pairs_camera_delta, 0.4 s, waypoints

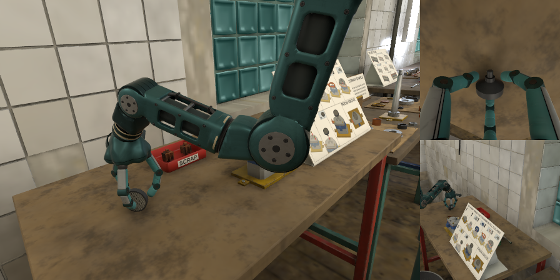R -172 128 599, 7 94 34, 83 13 -55, 48, tips 0 -32 152, 28 16 152, -28 16 152. Base. Camera 346, -8 -94 -34

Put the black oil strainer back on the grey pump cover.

position x=-1 y=-6 z=-2 grip=+2 thumb thumb_x=+0 thumb_y=-1 thumb_z=+1 index index_x=+2 index_y=+1 index_z=+0 middle middle_x=-2 middle_y=+1 middle_z=+0 | base forward=+0 left=+0 turn_left=+0.0
